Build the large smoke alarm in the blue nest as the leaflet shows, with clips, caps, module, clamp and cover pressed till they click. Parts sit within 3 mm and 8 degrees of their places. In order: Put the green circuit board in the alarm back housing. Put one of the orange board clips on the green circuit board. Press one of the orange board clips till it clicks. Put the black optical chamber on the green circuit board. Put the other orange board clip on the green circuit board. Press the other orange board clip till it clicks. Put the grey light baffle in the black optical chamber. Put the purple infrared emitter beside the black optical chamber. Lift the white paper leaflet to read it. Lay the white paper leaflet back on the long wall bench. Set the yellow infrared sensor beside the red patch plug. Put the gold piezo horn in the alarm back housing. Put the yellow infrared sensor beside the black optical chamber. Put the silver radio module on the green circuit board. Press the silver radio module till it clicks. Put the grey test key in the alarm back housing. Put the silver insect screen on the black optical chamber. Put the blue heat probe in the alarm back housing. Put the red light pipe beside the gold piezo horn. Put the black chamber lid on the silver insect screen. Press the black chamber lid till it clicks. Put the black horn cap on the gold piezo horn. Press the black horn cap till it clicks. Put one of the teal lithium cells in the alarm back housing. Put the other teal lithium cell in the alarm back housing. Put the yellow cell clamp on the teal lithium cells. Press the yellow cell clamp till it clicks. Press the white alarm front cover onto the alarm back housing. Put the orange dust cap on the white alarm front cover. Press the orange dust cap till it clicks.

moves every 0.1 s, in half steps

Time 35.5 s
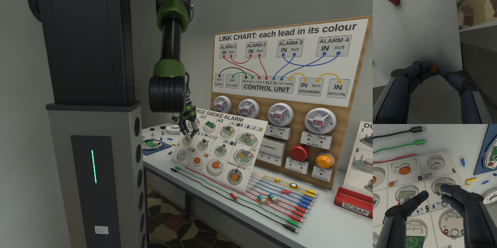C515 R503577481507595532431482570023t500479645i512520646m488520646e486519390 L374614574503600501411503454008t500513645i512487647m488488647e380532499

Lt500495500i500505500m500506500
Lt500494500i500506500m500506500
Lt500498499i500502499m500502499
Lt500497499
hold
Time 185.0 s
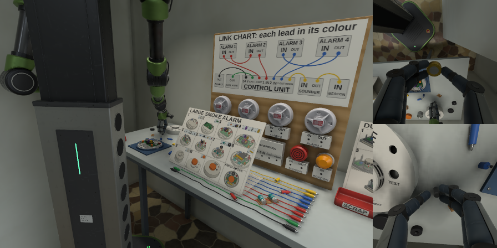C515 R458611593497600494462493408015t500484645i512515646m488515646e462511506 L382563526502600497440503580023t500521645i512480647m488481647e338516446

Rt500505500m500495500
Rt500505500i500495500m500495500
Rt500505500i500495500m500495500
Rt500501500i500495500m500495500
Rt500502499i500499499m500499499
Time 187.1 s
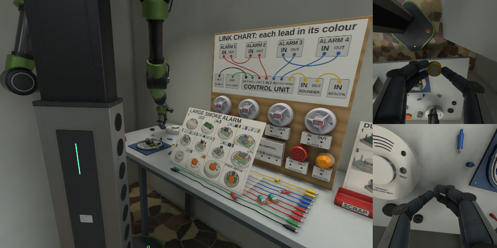C515 R458599591497600494461493408003t500490645i512510646m488510646e463515497 L382563526502600497440504580023t500521645i512480647m488481647e338516446

R495470408500508500500
R493484378500510500500
R491492360498512500500
R491494348498514500500
R491496344498514500500
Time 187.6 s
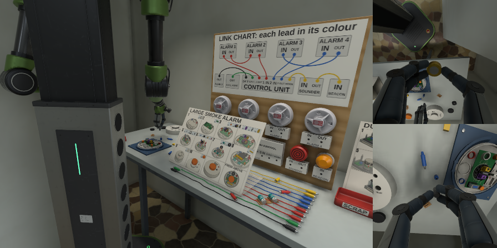C515 R456595566497600494454493411003t500490645i512510646m488510646e466521471 L382562526502600497440504580023t500521645i512480647m488481647e338516446

R491496348498512500500
R491498356498512500500
R493508376498510500500
R495524400498508500500
R497538438498506500500
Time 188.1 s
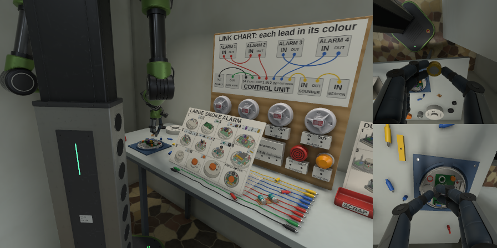C515 R455596537497600494447493416003t500490645i512510646m488510646e474519446 L382562526502600497440503580023t500521645i512480647m488481647e338516446

R498546468
R498534488
hold
R500504500
hold
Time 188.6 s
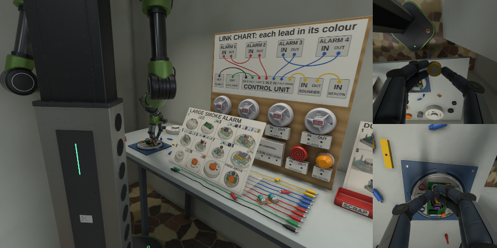C515 R454602533497600493446492416003t500490645i512510646m488510646e475518444 L382563526502600497440503580023t500521645i512480647m488481647e338516446

hold
R500502498
R498506500
R498510500
R500512500
R500512498
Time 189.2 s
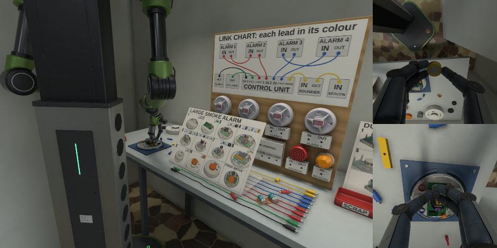C515 R454604533497600493446492416003t500490645i512510646m488510646e474519445 L382562526502600497440503580023t500521645i512480647m488481647e338516446

R500512498
R500510498
hold
hold
hold
Rt500501500
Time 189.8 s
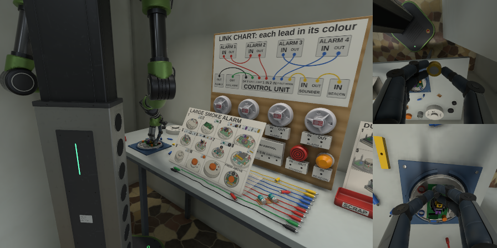C515 R454606533497600493446492416003t500490645i512510646m488510646e474519446 L382562526502600497440503580023t500521645i512480647m488481647e338516446

Ri500499500m500499500
Rt500499500i500501500m500501500
Rt500498500i500503500m500503500
Rt500496500i500504500m500504500
hold
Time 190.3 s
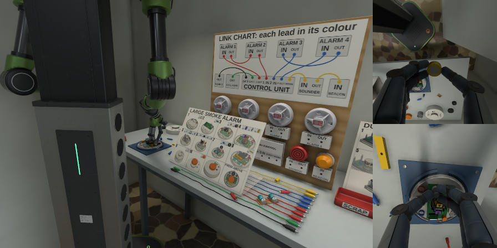C515 R454606533497600493446492416007t500487645i512512647m488512646e474519446 L382562526502600497440503580023t500521645i512480647m488481647e338516446

hold
hold
R500496498t500499500i500501500
R500488498
R500478498
R500460498
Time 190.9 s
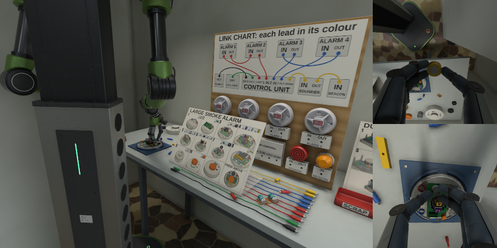C515 R454604533496600493446493416013t500485646i512514647m488514647e475519445 L382562526502600497440503580023t500521645i512480647m488481647e338516446

R500446498
R500454500
hold
hold
hold
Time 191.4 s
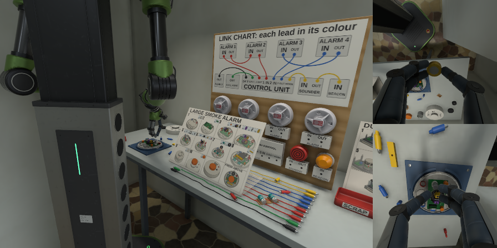C515 R454596533497600493446493416013t500484646i512514647m488514647e475518443 L382562526502600497440503580023t500521645i512480647m488481647e338516446

hold
R512480512t500492500i500508500m500508500
R526462526t500483500i500517500m500517500
R546462552t500477500i500523500m500524500
R563476575502500500500t500482500
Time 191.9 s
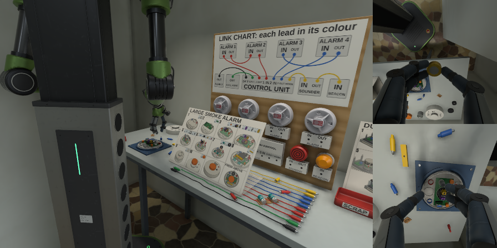C515 R459591539496600493446492416047t500467646i512531647m488531647e473519444 L382562526502600497440503580023t500521645i512480647m488481647e338516446

R581492595502500498500
R593500605504500498500i500505500
R597504611
R599504613504500496500
R599504613504500496500
